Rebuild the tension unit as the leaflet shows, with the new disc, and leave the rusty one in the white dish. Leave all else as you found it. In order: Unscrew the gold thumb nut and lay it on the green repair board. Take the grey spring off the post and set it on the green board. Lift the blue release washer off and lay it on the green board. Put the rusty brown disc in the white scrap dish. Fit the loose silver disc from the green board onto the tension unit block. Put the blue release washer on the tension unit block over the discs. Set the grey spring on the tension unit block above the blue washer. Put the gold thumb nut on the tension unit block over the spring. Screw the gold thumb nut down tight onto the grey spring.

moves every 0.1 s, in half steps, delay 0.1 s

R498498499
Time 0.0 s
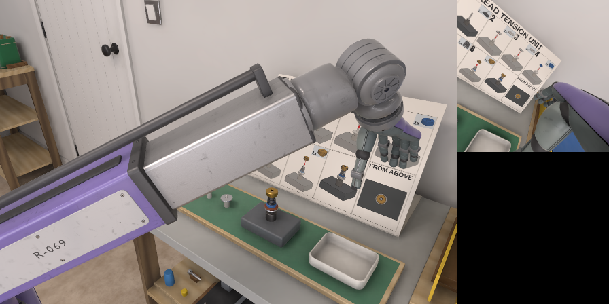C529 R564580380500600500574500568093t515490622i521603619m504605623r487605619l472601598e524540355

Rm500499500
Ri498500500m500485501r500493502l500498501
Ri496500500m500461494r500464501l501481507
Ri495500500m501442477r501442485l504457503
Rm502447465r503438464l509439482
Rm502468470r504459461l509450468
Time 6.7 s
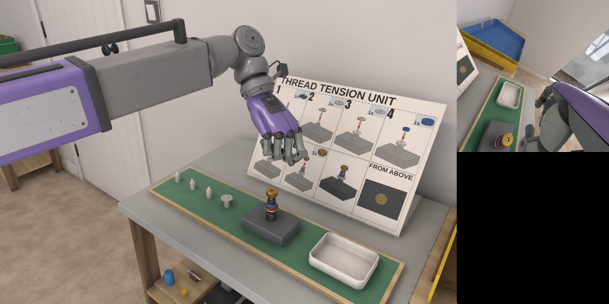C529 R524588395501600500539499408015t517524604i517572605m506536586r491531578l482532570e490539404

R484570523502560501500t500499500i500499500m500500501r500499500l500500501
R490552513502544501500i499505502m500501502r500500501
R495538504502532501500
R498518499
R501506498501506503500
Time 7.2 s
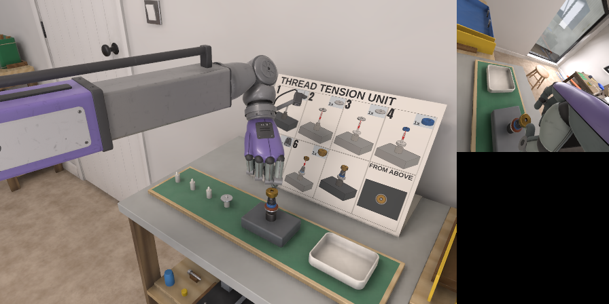C529 R521600399501600500505500400015t517524604i517571605m506537587r491531579l482532571e496549410

hold
hold
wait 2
R499496497
hold
hold
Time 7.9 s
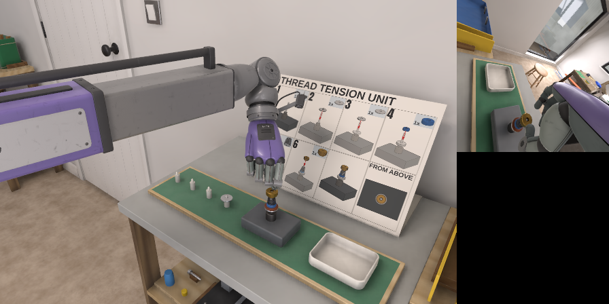C529 R522600399500600500505500400016t517523604i517571605m506537587r491531579l482532571e497549410

hold
R498512496500510500500
R496526495501522498500
R498534496500528500500
R498530499500526500500t500501500i500499500
R498520499500516500500t501504500i501495500
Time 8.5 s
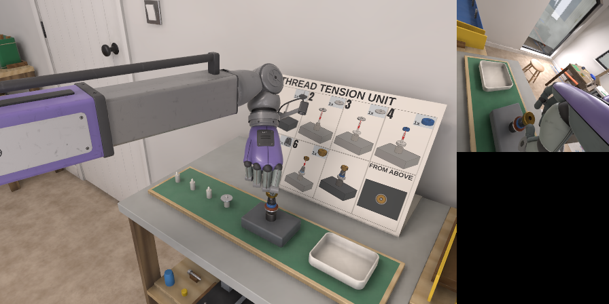C529 R521605399500600500491500400016t517523604i517571605m506537587r491531579l482532571e501554411

R499512497
R499504497t501504500i501495500
Rt500503500i500495499
Ri500495499
Rt500500499i500498499r500500499l501500500
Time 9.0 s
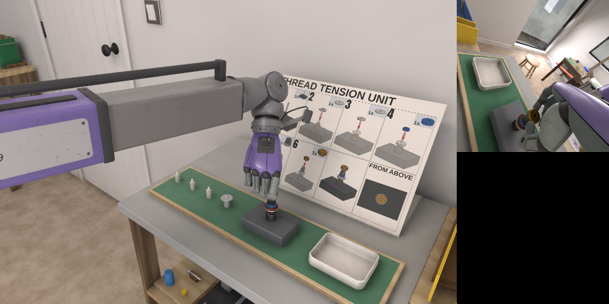C529 R521608399500600500486500401008t517528604i518565605m506537587r491531579l482532571e501556411

Rt500505497i501493496m500499497r500499496l501500497
Rt501511495i502488493m500498496l502499496
Rt501513495i503486492m500498496r500499496
Rt501513495i503485492m500498496r500499496l502499496
Rt502514494m500498496r500499496l502499496
R499498497500474500500m500498496r500499496
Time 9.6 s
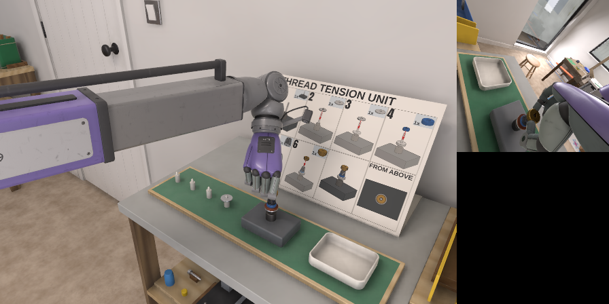C529 R521608399500600500486500401005t517529604i518564604m506534581r492530573l483531565e501555411

R499500497500428500500m500499496r500499496l501499496
R499500495500388500500m500499496r500499496
R499500495500370500500t500513494m501499496r500499496l500500497
R501498494498366499500m501499496r500499496
R503500495499364497500m500499496r500499496l500501498
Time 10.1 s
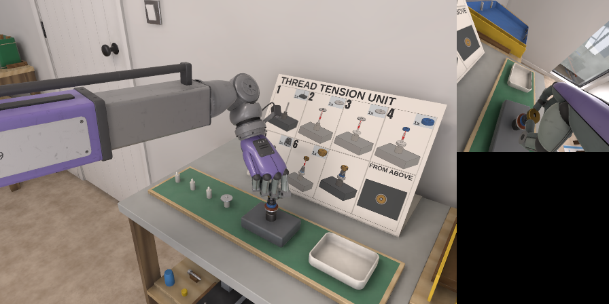C529 R521608398499600501566501425004t519530604i518564605m507532575r492528569l483530560e482555400

R502500497501366498500
R502500497501366498500m500500497r500500497l500501498
R504500498502368497500
R504500498502374497500
R503500499502380497500t499513494m500501498r500501498
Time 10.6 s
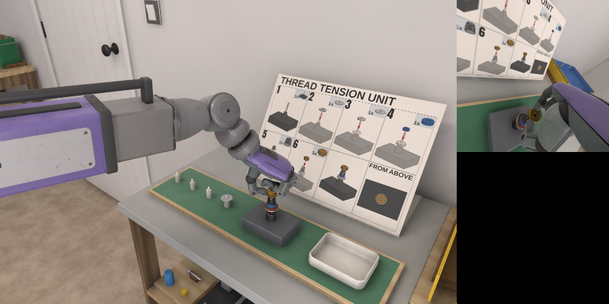C529 R522608398499600499597501524003t519530604i518564605m507532571r492528565l483531557e475555375

R503500499503384499500
R503500499503384499500
R503500499503378499500
R502498501503370499500
R501498503504364500500
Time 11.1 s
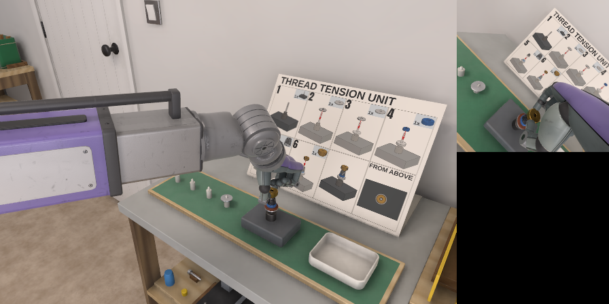C529 R522608398501600498533502594004t518530604i518564605m507533570r492529564l483531557e493555362

R501498503503364502500
R501498503503364502500
R499498502501364503500
R499500502501366503500
R497498501501370503500t499511495i502488494r500500499
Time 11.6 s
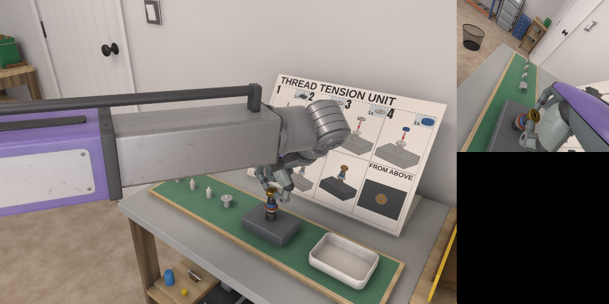C529 R522607399502600500429502570004t518530604i518564605m507533570r492529564l483531557e520555372

R497498501500410504500t500504498i501495498
Rt500499500i500501500r499500500
Rr499500500
Rt500499500i500501500r500501500
Rt500499500r501500500
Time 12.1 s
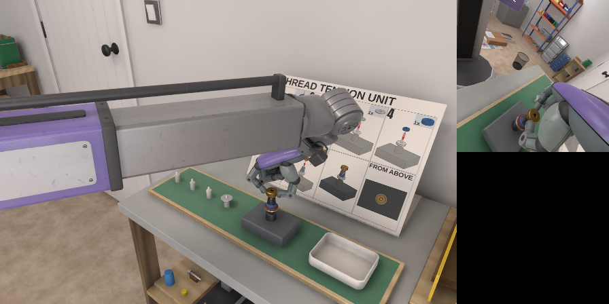C529 R522607399500600500407500538006t519528604i518566605m507533570r492529565l483531557e526555382

Rt500497500i500502500
Rt498494501i499505500m500500504r500500503l500500502
Rt498495500m500502509r499501505l500499506
R499498497500506500500t499498500r499501506l499500507
R501500498501544498500t500501499m499502509l499501510
R501500498501592498500m499502508r499501503
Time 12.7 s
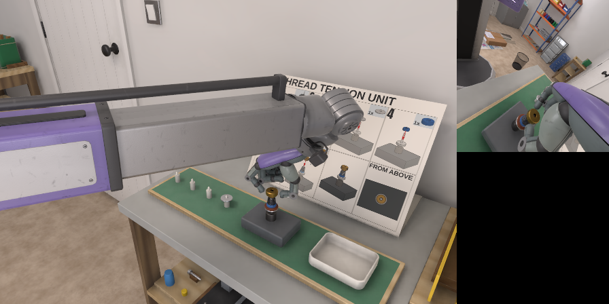C529 R522608399500600500409500541015t517523605i517571605m507534578r492530571l482531562e525555379

R499500497502624501500i500499500m499502507r500501503l500501506
R499498495502634501500r500501503
R500496496503636499500m500501503r500501503l501501502
R500496496501636498500r499501503l501501502
R499496495501636498500
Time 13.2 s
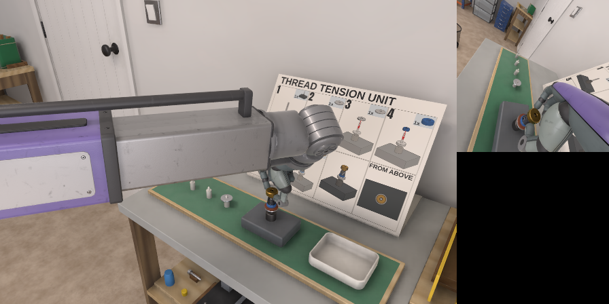C529 R523608399499600499487500599014t518524604i517571605m506536586r492531576l482532569e504555362

R498498496501634498500
R498496496501628498500
R497496498500622496500
R497496498500616496500
R497498498499618497500
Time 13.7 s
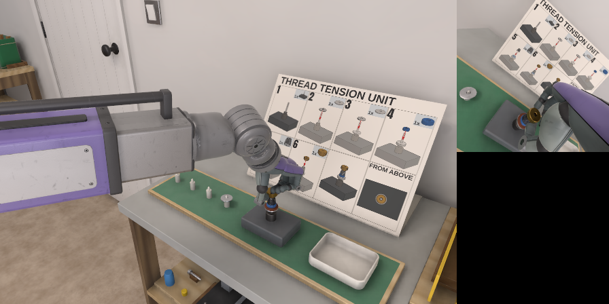C529 R522608398499600500580501559014t518525604i517571605m506536587r491532578l482532570e479555368

R498498499499618497500
R497496501498624499500
R497496501498632499500
R500496500497636498500
R500496500497636498500
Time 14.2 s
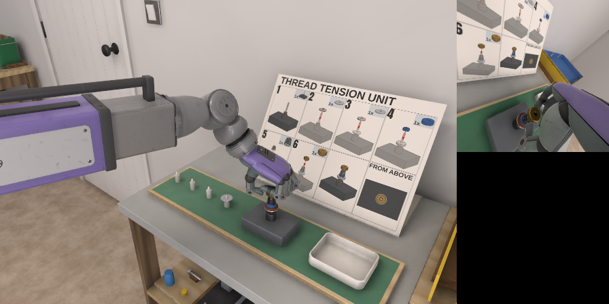C529 R521608398499600502592502461014t518525604i517571605m506536587r491532578l482532570e476555392

R499496502497634501500
R499496502497634501500t500503500i500497500
R499498502497634501500t500505500i501495500
R499496502496616502500
R500496500498570503500i501496499
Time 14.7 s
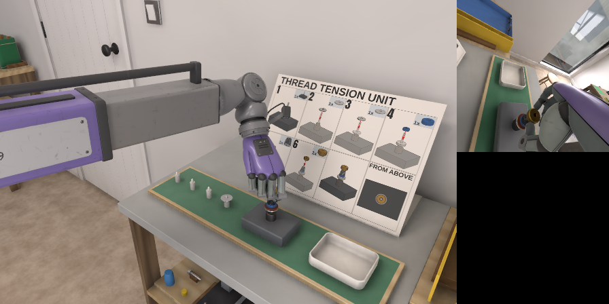C529 R521608399501600501506501400009t518528604i518568605m506536587r491532578l482532570e498556410

Rt500498500i500499500r500499500
Rt500500499i500497498m500499499r500499498l501500499
Rt501504498i501494497m500498496r500499496l502499496
R499498497500498500500i501493497r500499496
R499498497500460500500t500506498i501493497m500498496r500499496l502499496
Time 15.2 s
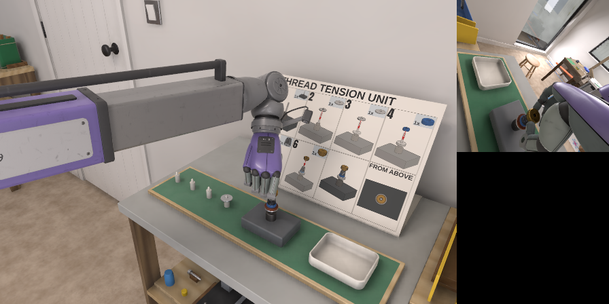C529 R521608399500600500486500401007t518528603i518565605m506535584r491531576l482531568e501556411

R499498497500412500500t500506498i501493497m500498496r500499496l502499496
R500498496500378500500m500498496r500499496
R500498496501366498500m500499496r500499496l501500496
R500498496501366498500m500499496r500499496l501500496
R500498496501364498500m500499496r500499496
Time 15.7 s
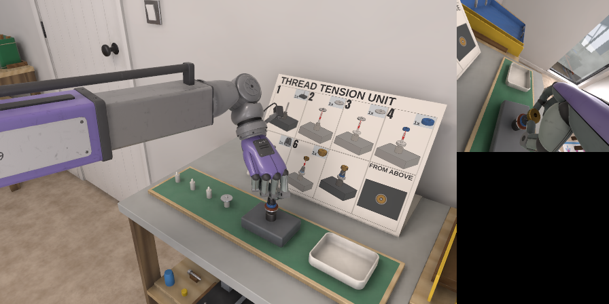C529 R521608398499600500562501421004t517529604i518565605m506533579r491530571l483530562e481555399

R502498497501364498500m500499496r500499496l500500497
R501498498501364498500m500499496r500499496
R501498498504372498500
R503498499504378498500m500500497r500500496l500501499
R503498499504382498500
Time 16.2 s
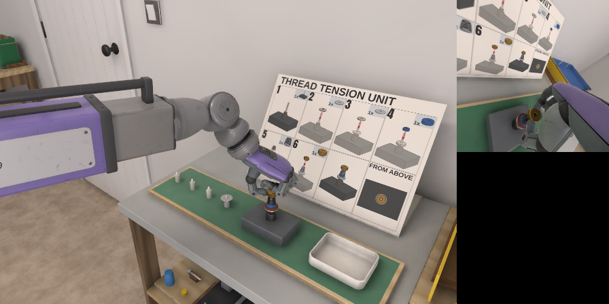C529 R522608398499600499598501520003t518530604i518565605m507531573r492528567l483530558e476555374

R502498501503382499500
R502498501503380499500m500501498r500501497l501500500
R502498501504376500500
R501496503503370502500
R501496503503366502500
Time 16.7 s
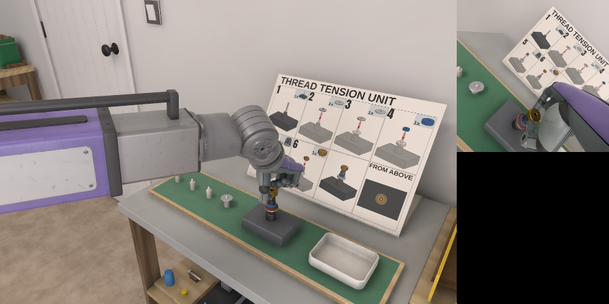C529 R522608398501600499536501593004t517530604i518565605m507532570r492529564l483531556e495555362

R498496503502364501500
R499498502502362501500
R496498502501364503500
R497496501500366504500
R497496501498382503500t500503499i501495498r500500499
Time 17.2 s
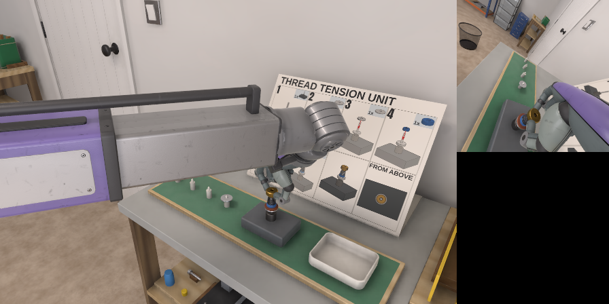C529 R522608399502600501431501573004t518530604i518565605m507532570r492529564l483531556e522555374

R497496501499426502500t500501500i500499500r500500499
Rt500499500i500501500r499500500l499500500
Rr499500500l499500500
R498498499499502502500t500499499i500501499r500500499l501500500
Rt500499500i500501500r501500500l501500500
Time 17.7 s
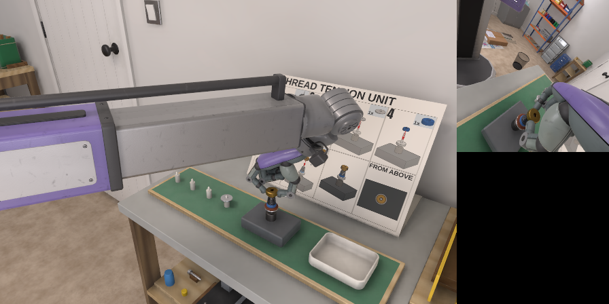C529 R522607399501600501407500537006t518529604i518567605m507532570r491529564l482531556e526555382

R499498497500516500500t499496501i499504500
R499498497500558500500t499495501
R499498497500600500500t499496499m500500501l500500501
R500498496500626500500t500499499i500501500m500501508r499501507l500500506
R500498496500632500500m500501511r499501506l500500510
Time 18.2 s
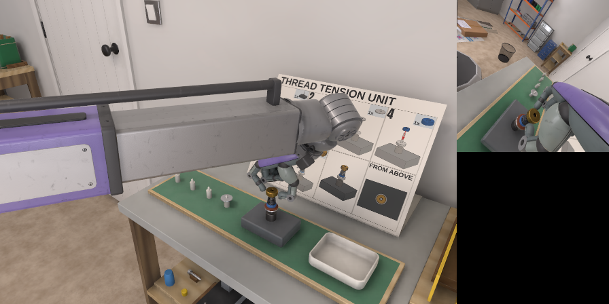C529 R522608399500600499432500573013t517524604i517571605m507532570r493529564l483531556e518555370

R500498496501636498500m500502511l500500507
R500496496501636498500m500503509r500500505l500501508
R499496495501636498500m500503506r500500505
R498496496501632498500m500501503l500501506
R498496496502626497500m500501502r500501503l500501502
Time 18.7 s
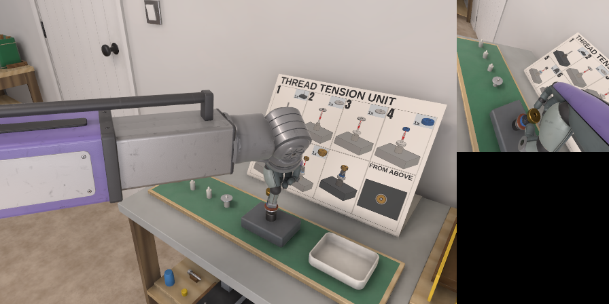C529 R522608398498600499536502593014t517524604i517571605m507536585r492530575l482531567e491555362

R497496498500622496500l500501502
R497498498500618496500l500501502
R497498498499620497500r499501501
R498498499499622497500m500500501
R498496499498628499500
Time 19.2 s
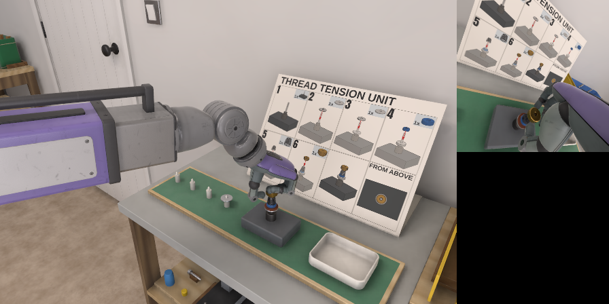C529 R522608398498600501598502519014t517524604i517571605m507536586r491531578l482532570e474555377

R500496500497632498500
R499496502497636498500
R499496502497636498500
R499496502497636501500
R499496502497636501500t500504500i500496500
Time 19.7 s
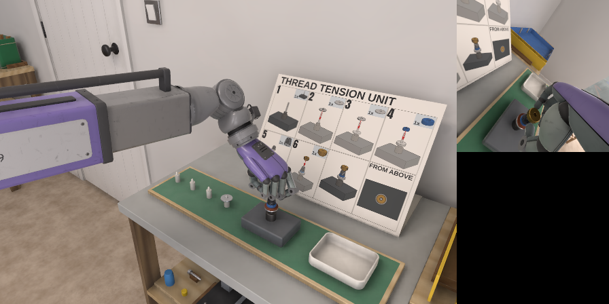C529 R521608398500600501562501421014t517524604i517571605m507536587r491532579l482532570e484555403

R499496502499636502500t500505500i500495500
R500496500496606502500
R501496498498556503500t500503500i500496500
Rt500498500i500499500
Rt500500499i500497498m500500499r500499498l501500499
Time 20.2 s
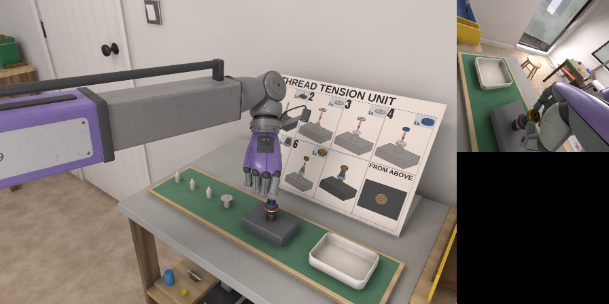C529 R521607399500600500486500401007t517529604i518566605m507536587r491532579l482532570e501555411

Rt501503498i501495497m500498496r501499496l501499496
R498498499500490500500t500505498i501494497l502499496
R499498497500450500500m500498496r500499496l502499496
R500498496500408500500t500506498i501493497m500498496r500499496l502500496
R500498496500384500500m500498496r500499496l501499496
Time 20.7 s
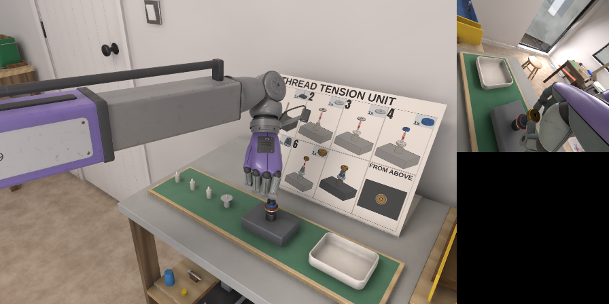C529 R521608399500600501506501400005t517529603i518565604m507534583r492530575l483531566e494555409

R500498496499378497500m500499496r500499496l501499496
R500498496501378498500m500499496r500499496l501499496
R500498496501378498500i501492497m500499496r500499496
R502498497501376498500m500499496r500499496l500500498
R502500497501378498500m500499496r500499496l500500498
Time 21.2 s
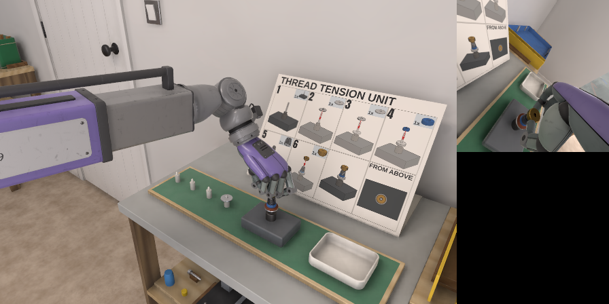C529 R521607398499600500587501451004t518530604i518565605m507532576r492529569l484530560e475555390

R502500497501376498500
R503498499504378498500m500500497r500500496l500501499
R503498499504380498500
R503498499503384499500
R503498499503382499500t500504498m500501498r500501497
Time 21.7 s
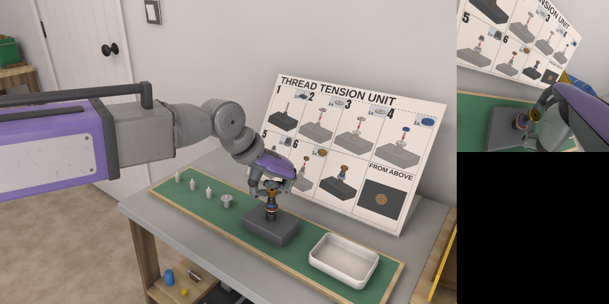C529 R522607398499600499587501548003t517530604i518565605m507531572r492528565l483531557e479555368

R502498501504378500500
R502498501504376500500
R501498503503378502500
R501498503502378501500
R499498502502376501500
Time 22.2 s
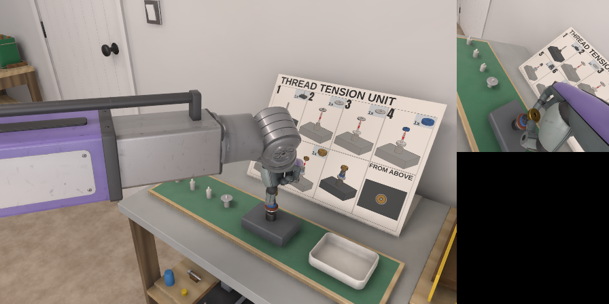C529 R522607399501600499506501600004t517530604i518565605m507532570r492529564l483531557e503555362

R498498503502378501500
R496498502501378503500
R497498501500378504500
R497498501498384503500t500503499i501495498l501500500
R497498501499424502500t500501499i500498499r500500499l501500500
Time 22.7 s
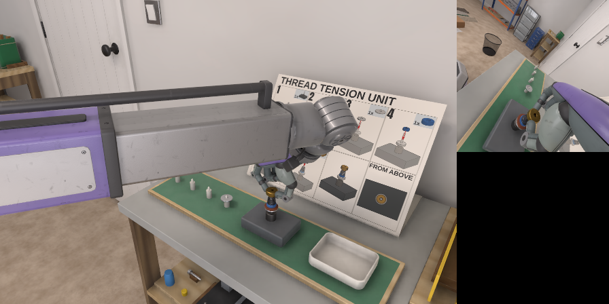C529 R522607399501600500418501557004t517530604i518565605m507532570r492529564l483531557e525555378

Rt500499500i500501500r500500501l500500501
Rr499500500l500500501
R498498499499502502500t500499500i500501500r499500500
Rt500499500i500501500r500500499
R499498497500510500500t499496500i499503500
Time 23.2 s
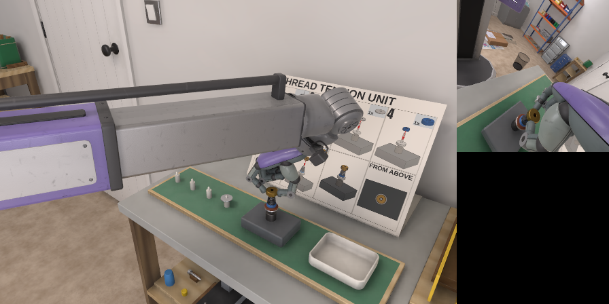C529 R522607399500600500407500537006t518528604i518567605m507532570r492529565l483531557e526555382

R499498497500550500500t499495500i500504500
R499498497500594500500m500500502r500500501l500500501
R500498496500624500500t500499500i500502500m500501508r499501507l500499505
R500498496501630498500m500501511r499501506l500501509
R500498496501634498500m500502511l500500506
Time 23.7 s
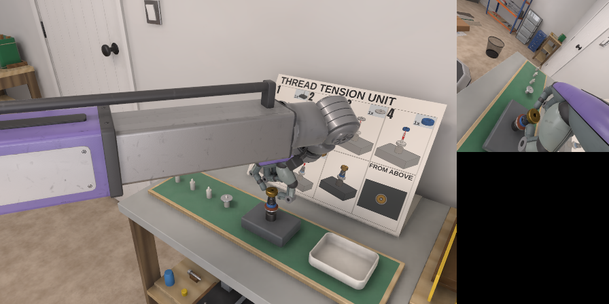C529 R522607399500600499446501584013t517524604i518571605m507533575r492529568l483530560e515555367

R500496496503636499500m499503509r500501503l500501504
R499496495501638498500r500501503l500501502
R498496496501636498500m499502504r500501503l500501502
R498496496500628496500m500501502r500501503l500501502
R497496498500622496500r500501503l500501502
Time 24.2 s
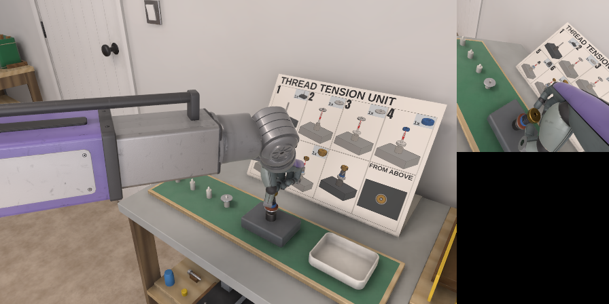C529 R522608398498600499551502586014t517524604i517571605m506536586r492531574l482532565e487555363

R497496498500620496500r500500503l500501505
R498498499499618497500
R498498499499620497500
R498496499499628497500
R498496499498632496500l500500501
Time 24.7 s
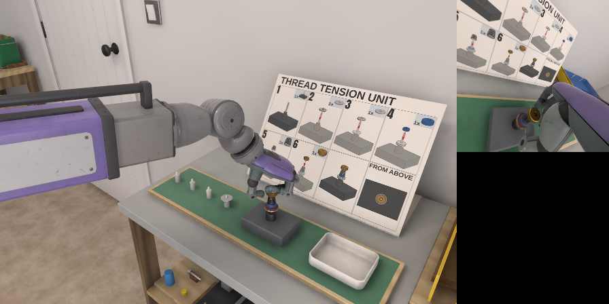C529 R522608398498600501600502503014t517524604i517571605m506536586r492531578l482533570e474555381

R499496502497634498500
R499496502498636499500
R499496502497636501500
R499496502497636501500t500503500i500497500
R499496502497636501500t500505500i500495500
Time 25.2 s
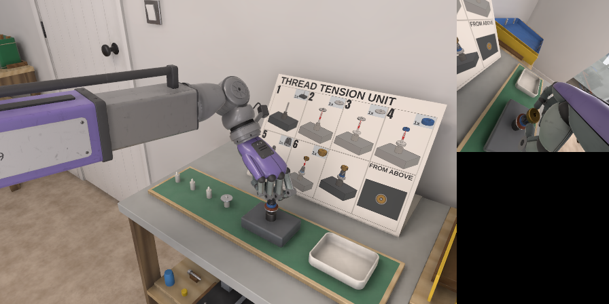C529 R521607398500600501547501412014t517524604i517571605m506536586r492531578l482532570e488555406

R499496502497614501500
R500496500498568503500i501496499
Rt500499500i500499500
Rt501500499i501497498m500500499r500500499l501500500
Rt501501498i501496498m500498496r500499496l501499496
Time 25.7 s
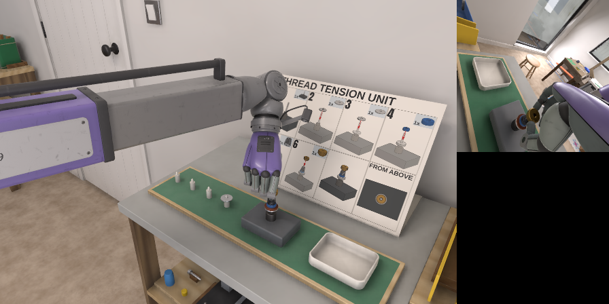C529 R521607399500600500486500401009t517528604i518567605m506536586r492531578l482532570e501555411

R501498498500494500500t500501499i500497498
R499500497500456500500t500502500i500496499m500498496r500499496l501499496
R500500496501408498500t500502500m500498496r500499496l501499496
R499498495500376500500m500499496r500499496
R500498496500364500500t500503499i501496498m500499496r500499496l501500497
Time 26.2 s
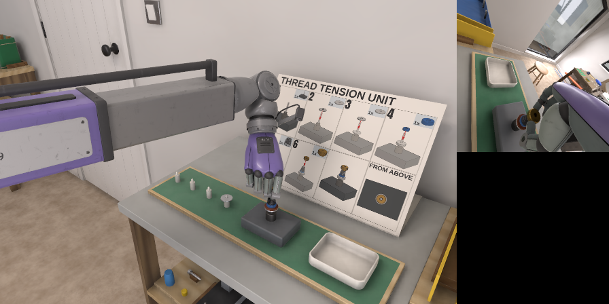C529 R521608398500600501524501403005t518529604i518565605m506533581r492530573l483531565e489555406

R502498497501364498500i501495498m500499496r500499496l501500497
R502498497501364498500t500504499m500499496r500499496l501500497
R502498497502366497500t500504498i501494497m500499496r500499496l501500497
R501498498502366497500m500499496r500499496l501500497
R501498498504372498500r500500496
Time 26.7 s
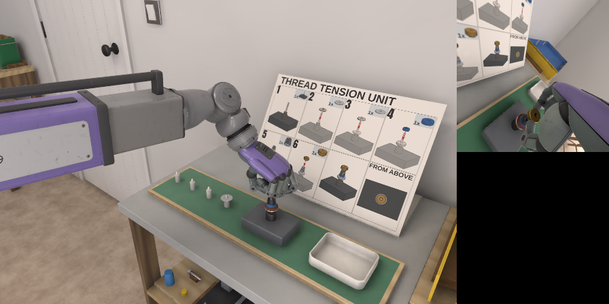C529 R522608398499600499598501480003t518530604i518564605m507532575r492528568l483531560e474555382

R501496498503378499500m500500497l500500498
R503496499503382499500
R503496499504382498500m500501498r499501497
R502496501504380498500
R502498501503372499500
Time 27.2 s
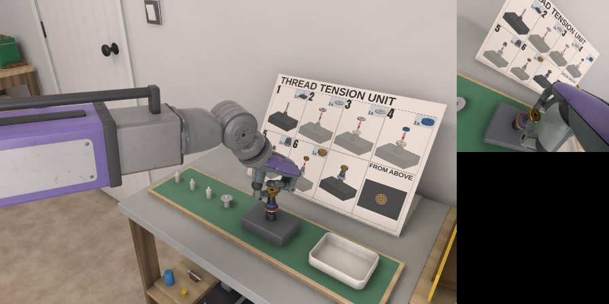C529 R522608398500600499569501572003t518530603i518565605m507532571r492529565l483531557e485555364

R502496501502368501500
R501496503503364502500
R499496502503364502500
R499496502501364503500
R497496501501364503500
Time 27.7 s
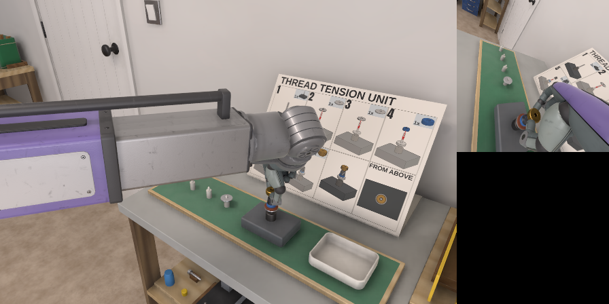C529 R522607399501600500468501595003t518530603i518565605m507532571r492529564l483531557e513555366

R497496501501364503500
R497496501501384503500t499502499i501496498r500500499
R497496501499430502500t500501500i500499500r500500499
Rt500499500i500501500r499500500
R498496499499498502500r499500500
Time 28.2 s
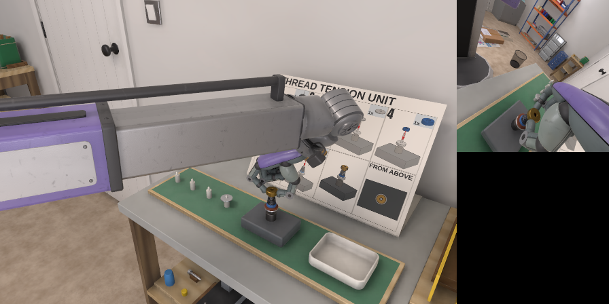C529 R522607399501600501407500537004t519530604i518566605m507532571r492529564l483531557e526555382

R498498499t500499500i500501500r500500499
Rt500499500i500501500r500500499
R499498497500520500500t499495501i499504500
R499498497500562500500t499495501
R499498497500604500500t499496499m500500502r500500501l500500502
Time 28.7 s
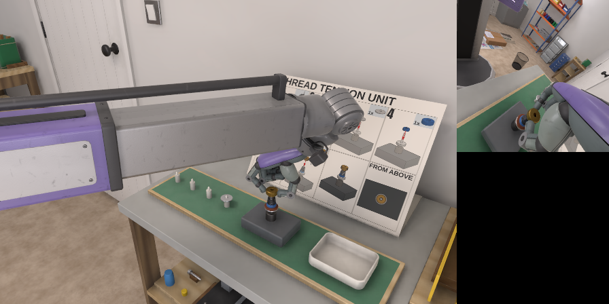C529 R522607399500600500411500545009t518526605i517569605m507532571r492529564l483531557e525555378

R500498496500626500500t499499499i500501500m500501508r500500505l500500506
R500498496500634500500m500502511r500501509l500499507
R500498496501634498500m500502511l500501508
R499496495501636498500m500503508l500501504
R499496495501636498500m500502505r499501503l500501504
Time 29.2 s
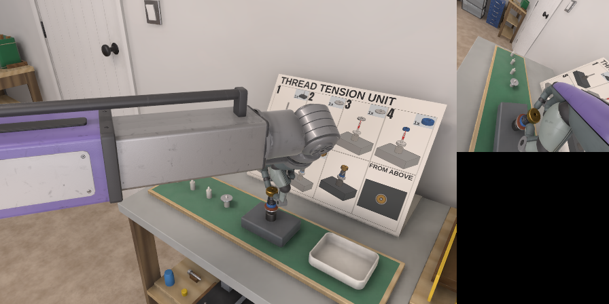C529 R522608399499600499494501600013t517524604i517571605m507534582r492529573l482530565e502555362

R498496496502632497500r499501503
R498496496500626496500m500501502l500501502
R497496498500620496500r500501503l500501502
R497496498499620497500r500501502l500501502
R498498499499618497500l500501502
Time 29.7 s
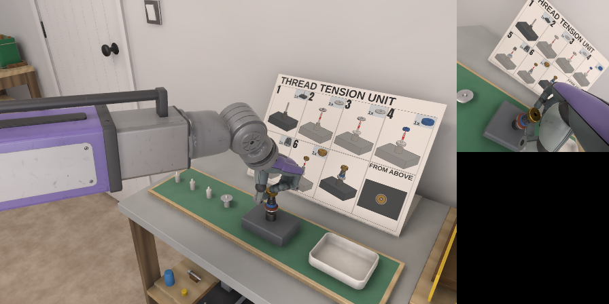C529 R522607398498600500584501554014t517524604i517571605m507536586r491531577l482532568e478555369

R498498499499622497500l500501503
R498498499497628498500
R497496501497634498500
R499496502497636498500
R499496502497638498500
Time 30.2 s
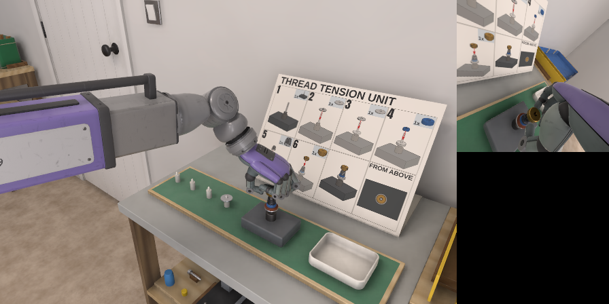C529 R521608398499600501589501455014t517524604i517571605m507536586r491531578l482533571e477555394

R499496502497636501500
R499496502497636501500t500504500i500496500
R499496502499634502500t500505500i500495500
R500496500496600502500
R501496498498552503500t500503500i500496500
